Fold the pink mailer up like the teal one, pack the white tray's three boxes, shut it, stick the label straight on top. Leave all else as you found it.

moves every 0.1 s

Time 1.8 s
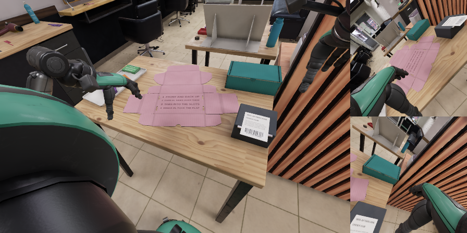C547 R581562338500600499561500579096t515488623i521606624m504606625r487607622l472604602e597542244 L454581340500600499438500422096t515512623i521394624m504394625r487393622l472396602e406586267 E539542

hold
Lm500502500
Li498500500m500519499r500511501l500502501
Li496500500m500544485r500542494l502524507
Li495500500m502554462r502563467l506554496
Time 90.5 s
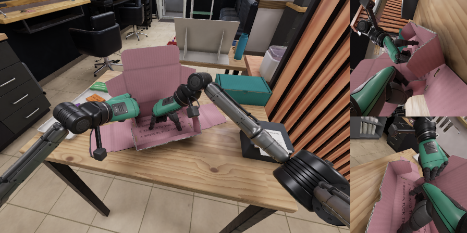C543 R492604344498600502400498506066t511490623i515596626m506545563r490543556l478542551e572579288 L463594352486572568407514466000t514459623i517447625m506455563r490457556l478458551e402586247 E494534

R505517497498508498500 L506507504498508500500
R504517497498508498500t504510503m500500501r500499501 L505508504498507500500
R503517498498506498500t505511503 L504508503497505499500
Rt505513503i499493501
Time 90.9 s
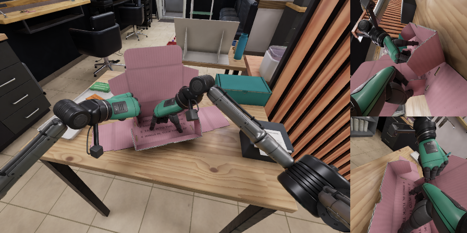C543 R492604343498600502401498514065t509491623i516598626m506545564r490543557l478542551e574580286 L464594353491572569404513474000t515459623i517447625m506455563r490457556l478458551e401584249 E494534

Rt506514503i500491501r500500499 L502508502
Rm500500499 L502508502498501500500
Rt506512503i500492502
Rt506509503i500495502
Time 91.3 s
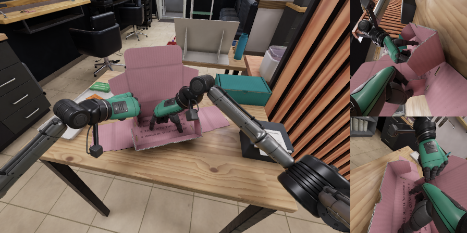C543 R492604343498600502401498514066t509491623i516598626m506545563r490543556l478542551e574580286 L464594354491572569404513474000t515459623i517447625m506455563r490457556l478458551e401583249 E494534

R501516500498502498500t506507502i499497500m500499502r500500501l501499501 L502508501
R501514499498504498500m500499503r500499503l501499502
R501513499498506498500t506512503i500494501r500500502
R501512499499507499500t506512503m500501500r499500500l500501500 L501507500
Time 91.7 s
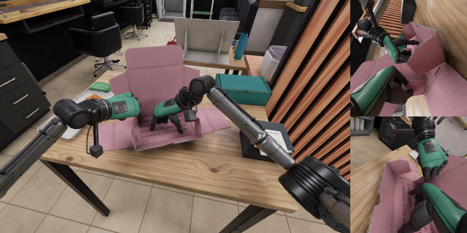C544 R492604342498600501402498519065t509490623i516596627m506544566r490542558l479541553e574581286 L464594353492572569404513474000t515459623i516447625m506455563r490457556l478458551e401583248 E494534

R501513499499506498500t506510503i499497501l500500499
Ri498499500m500500499r500500499
R501513500t507508503m500499500l500499500
Ri499499500m500499501r500500501l500500501
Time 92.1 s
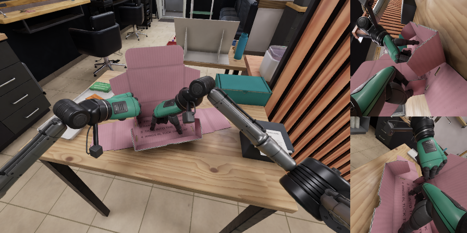C544 R492604342499600502402498522063t509492624i517596627m506544565r490542557l478541552e575581285 L464594353492572569404513475000t515459623i516447625m506455563r490457556l478458551e401583248 E494534

hold
Rt506511503i498495501
Rt506513503i498493501m500501499r500501499l501500499
Rt506511503i498495501r500500499l501500500 L500510499497499500500
R501512501t507506502i499499500m500500503r500500502l501499502 L500514496496497500500
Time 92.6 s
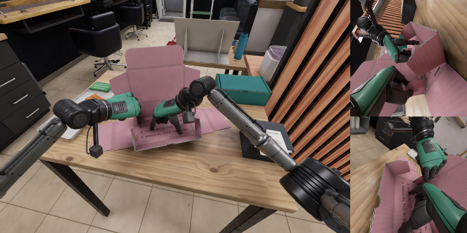C544 R492604342498600502402498522063t508493624i516596627m506545565r490542558l478541552e575581285 L464594353491572569404514474000t514458623i516447625m506455563r490457556l478458551e401584248 E494534

R501510501t507500501i499505499m500500506r500498506l501498506 L501517495495496500500
R501507501t507498500i499507498m500500506r500499504l500500504 L500518497t508470484i507532481
R500501501t507498500i498507498m500500505l500500503
R500494501t508498500i498507498m500499504r500500502l500500502
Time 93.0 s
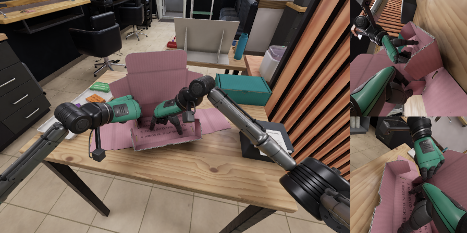C544 R493604342500600501402500522066t512492624i516600626m506544572r490541563l479540557e575581285 L464595351490573568405514471000t513458623i516447625m506455563r490457556l478458551e401585247 E494534

R499482502t504506501i499497500r500499504l500499502 L499515502t506470484
R500469502t500512501i500488501r500499503
R500462500500503501500t499512498i500486497
R499461496500507501500t499510493i500489492
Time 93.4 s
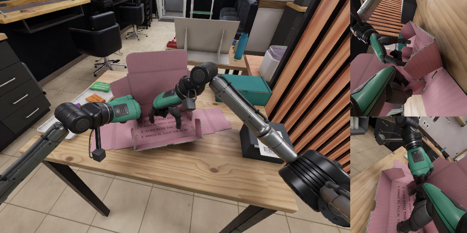C544 R493592341500600501403499524050t515502624i515590625m506543574r490540566l478539559e574577288 L465595351490573568405514471000t513457623i516446625m506455563r490457556l478458551e401585247 E494534

R499470493501512502500t499510486i500490485 L498515501
R499485491501515502500t500510485i501491486
R500498489501517502500t500505491i500497493
R500503489502518502500t500505497i500498500
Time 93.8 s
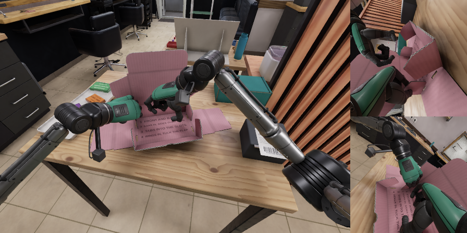C544 R492584337497600503410496543032t515514609i516578609m506543574r490540566l478539559e577578287 L465595351490573568405514471000t512457623i516446625m506455563r490457556l478458551e401585247 E494534

R499504489502518503500t501512497i501490499m500500498r500501498l501500498
R498503488502518503500t500502499i500499499m499500500r500501500l501500500
R499503489502518502500t501505499i501495498m500500498r500500499l501500499
R499503489502518502500t500495500i499504499m500500501r500500501l500500501
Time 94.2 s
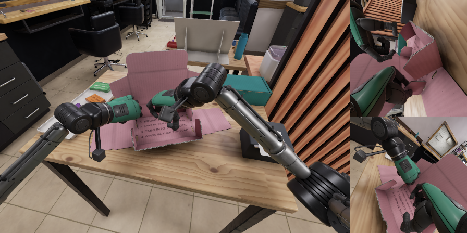C544 R492585332495600508425491565024t516520607i516574609m506543573r490541565l479539559e579582282 L465595351490573568405514471000t512457623i516446625m506455563r490457556l478458551e401585247 E494534

R499503489502517502500i500503499
R499503488502517502500r500500501
R499503488501518502500
R499503488501518503500
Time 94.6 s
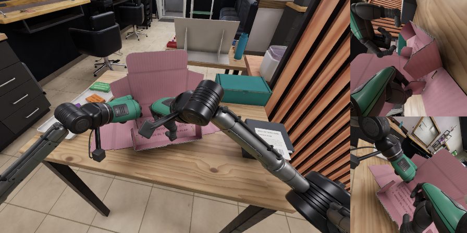C544 R492586327494599512444487582029t516517607i516577608m506543574r490540566l479539559e577586279 L464595351490573568405514471000t512457623i516446625m506455563r490457556l478458551e401585247 E494534

R498502489502518503500
R499503489502518502500
R499509490502516501500
R499520491502514501500
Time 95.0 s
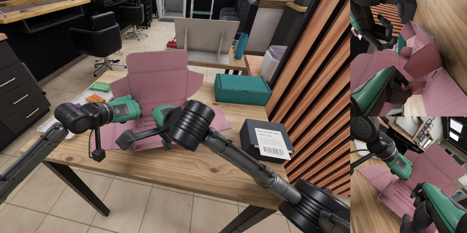C544 R491587322493598517467482593029t516517607i516577608m506543574r490540566l479539559e574590276 L465595351490573568405514471000t512457623i516446625m506455563r490457556l478458551e401585247 E494534

R499529494501510501500e503509487
R499533498e509507487
R500526501e509504491
R500514501
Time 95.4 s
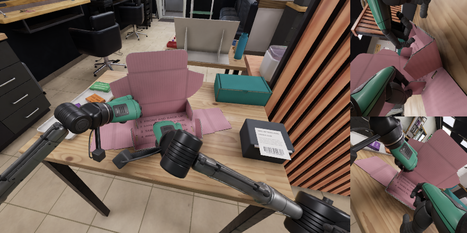C544 R491599320494598518476481595029t516517607i516577608m506543574r490540566l479539559e576593271 L465595351490573568405514471000t512457623i516446625m506455563r490457556l478458551e401585247 E494534

R500504501
hold
hold
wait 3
R499501503
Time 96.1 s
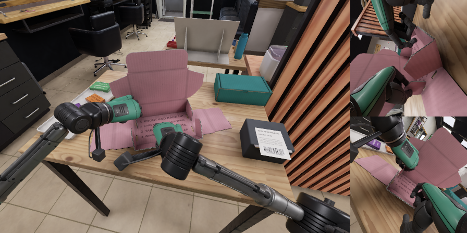C544 R491600320494598518475481595029t516517607i516577608m506543574r490540566l479539559e576593271 L465595351490573568405514471000t512457623i516446625m506455563r490457556l478458551e401585247 E494534

hold
R500501503
hold
hold
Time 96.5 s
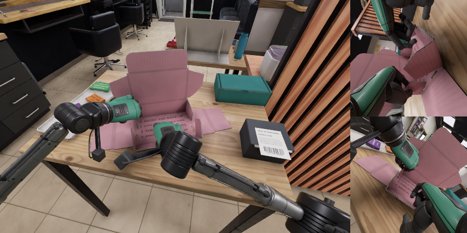C544 R491600320494598518475481595029t516517607i516577608m506543574r490540566l479539559e576593271 L465595351490573568405514471000t512457623i516446625m506455563r490457556l478458551e401585247 E494534

R496502508501501500500
R493502515502502499500 L499516501
R493496519
R494488519
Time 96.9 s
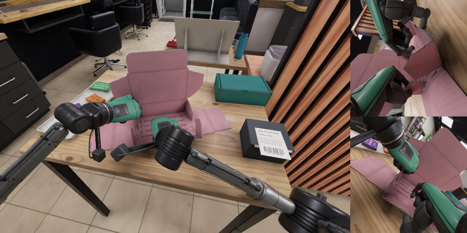C544 R489598326495598520477479595029t516516607i516577608m506543574r490540566l479539559e573592273 L465595351490572568405514471000t512457623i516446625m506455563r490457556l478458551e401585247 E494534

R496488518
R496491518
R496494518
R496496517
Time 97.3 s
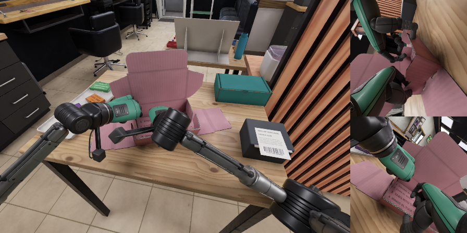C544 R487595332495598520477479595029t516516607i516577608m506543574r490540566l479539559e569590277 L465595351490572568405514471000t512457623i516446625m506455563r490457556l478458551e401585247 E494534

R497499515t500501499
R498500513
R498500510
R498501507
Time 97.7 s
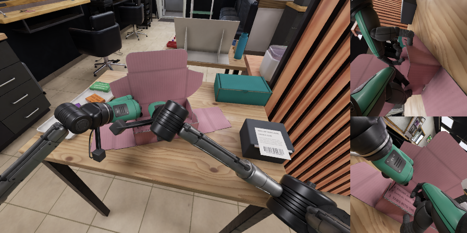C544 R486594336495598520477479595029t515516607i516577608m506543574r490540566l479539559e568589279 L464595351490572568405514471000t512457623i516446625m506455563r490457556l478458551e401585247 E494534

hold
hold
Rt501501499
hold
hold
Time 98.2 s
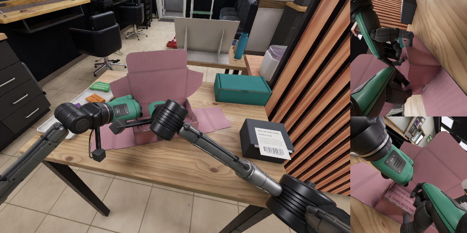C544 R486594337495598520477479595029t515517607i516577608m506543574r490540566l479539559e567589279 L464595351490572568405514471000t512457623i516446625m506455563r490457556l478458551e401585247 E494534

Rt502500500
R499501503 L499516501499499502500
L501516501505499505500
R499501503 L502516501510500507500
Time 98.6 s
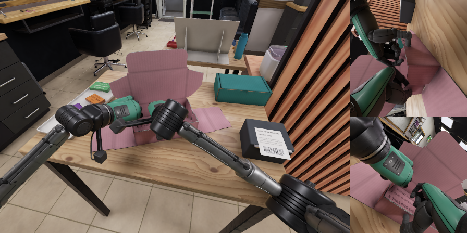C544 R486594337495598520477479595029t516516607i516577608m506543574r490540566l479539559e567589279 L465595352487568572405513471000t512457623i516447625m506455563r490457556l478458551e401586245 E494534

L501516500512500508500
L500516499511500508500
L500516498510500507500
L500516499509500506500
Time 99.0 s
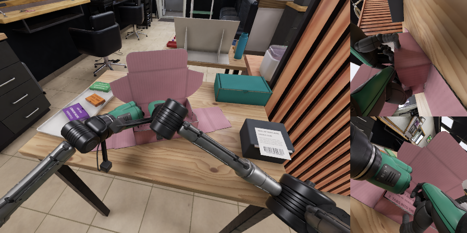C544 R486594337495598520477479595029t516516607i516577608m506543574r490540566l479539559e567589279 L465595352482551584404510473000t512458623i516447625m506455563r490457556l478458551e402589240 E494534

L500514499508499506500
L500513499506499505500
L500513500504500504500
Rt500501499 L499512501502500503500
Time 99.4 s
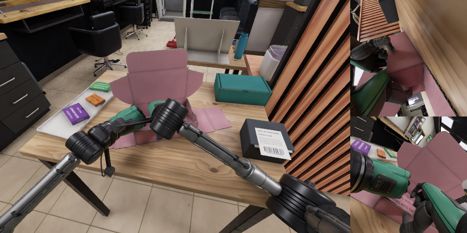C544 R486594337495598520477479595029t516516607i516577608m506543574r490540566l479539559e567589279 L465595352479539590404508474000t513458623i516447625m506455563r490457556l478458551e404592236 E494534

L499512502
hold
hold
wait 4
R500501498
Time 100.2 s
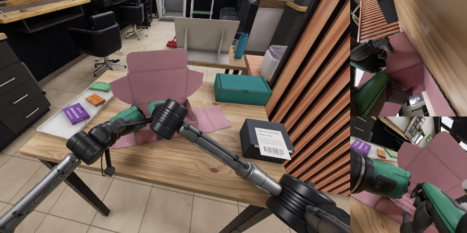C544 R486594337495598520477479595029t516517607i516577608m506543574r490540566l479539559e567589279 L465595352479538590404508474000t513458623i516447625m506455563r490457556l478458551e404592236 E494534

R501500495 L498513501
R502493492
R503484492t500499500
R505475497499498500500e501491510
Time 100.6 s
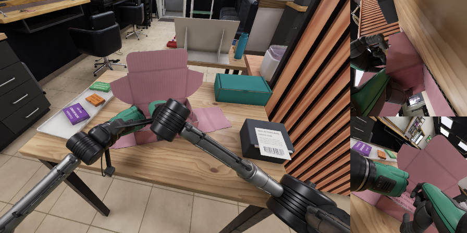C544 R487590334495598521477479595028t516518606i516577608m506543574r490540566l479539559e567589279 L465595352479538590404508474000t513458623i516447625m506455563r490457556l478458551e404592236 E494534

R509472503499494499500
R519480511499489499500 L498513502500499502500
R527492516499484499500 L498513503
R532499518498481499500 L498513504
